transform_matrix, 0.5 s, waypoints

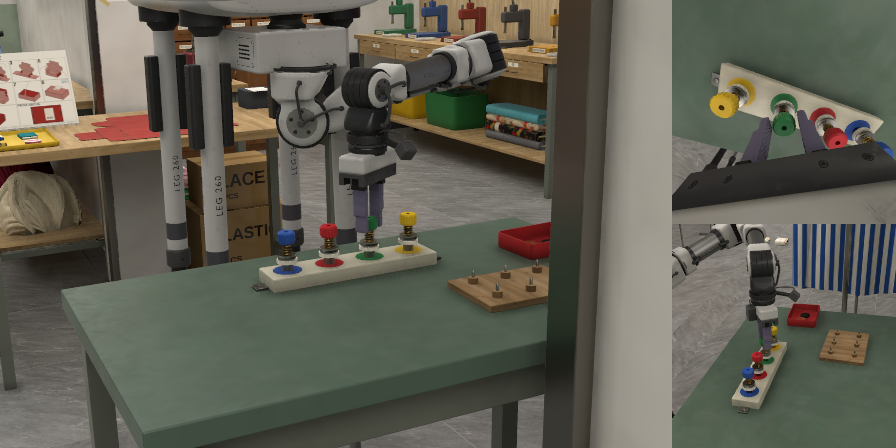R 604 -73 84, 0 0 -100, 48 -88 0, 36. Base. Camera 1895 -846 500, -84 46 -27, 49 87 -3
matrix: 0.876 0.482 0.003 0.604 0.482 -0.876 -0.001 -0.073 0.002 0.002 -1.000 0.084; gripper: 0.036
base: 0.000 0.000 0.000

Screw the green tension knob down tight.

matrix: 0.146 0.989 0.004 0.604 0.989 -0.146 0.002 -0.074 0.002 0.004 -1.000 0.084
